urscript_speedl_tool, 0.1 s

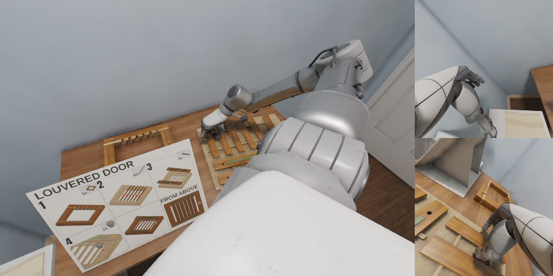R 19 648 542, -2 100 -1, -96 -2 -27, 28, tips 14 20 134, 17 81 135, 6 47 80, -11 43 72. L -607 113 -12, 0 100 0, 81 0 -59, 104, tips 9 10 133, 25 -112 135, 6 -113 135, -11 -113 131. Base. Head -54 50. Camera 691, 0 77 64, 100 0 0

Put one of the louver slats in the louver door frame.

speedl(in_tool([-0.001, 0.002, 0.035, 0.00, 0.00, 0.00]), a=5) # right
rq_move(187) # right
set_thumb([0.000, 0.000, 0.000]) # right
set_index([0.000, 0.000, 0.000]) # right
set_middle([0.000, 0.000, 0.000]) # right
set_ring([0.000, 0.000, 0.000]) # right
speedl(in_tool([0.000, 0.000, 0.000, 0.00, 0.00, 0.00]), a=5) # left
rq_move(0) # left
set_thumb([0.000, 0.000, 0.000]) # left
set_index([0.000, 0.000, 0.000]) # left
set_middle([0.000, 0.000, 0.000]) # left
set_ring([0.000, 0.000, 0.000]) # left
set_base([0.000, 0.000, 0.00])
set_head([0.00, 0.00])
